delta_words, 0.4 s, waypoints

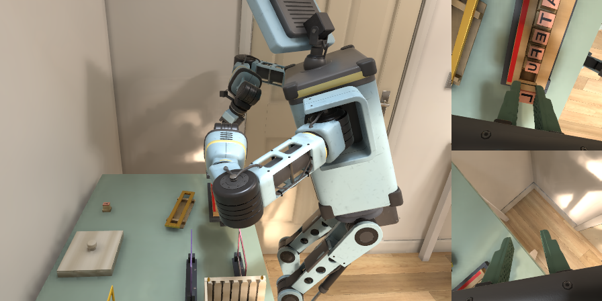R -3 483 1202, -48 85 22, 42 0 91, 38. L 16 567 883, 0 100 1, 99 0 10, 19. Base. Camera 651, 2 42 91, 100 -4 0

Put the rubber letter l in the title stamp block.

R right 0 L right 1 down 10 away 3 cw 1 close 10 B500500500
